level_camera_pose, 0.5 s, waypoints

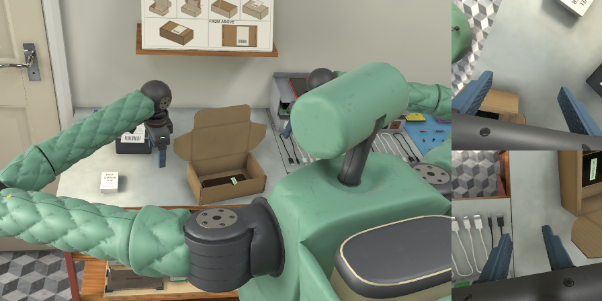R 294 910 1288, -24 97 6, -91 -21 -36, 40. L -131 925 1165, 1 100 6, -40 -5 92, 87. Base. Camera 1062, 5 61 79, 100 -8 0
R573727572476597506409479464040 L467731541501600506460495592087 B500500500

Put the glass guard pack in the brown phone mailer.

R573728572 L438733582508600503478499598091 B500500501
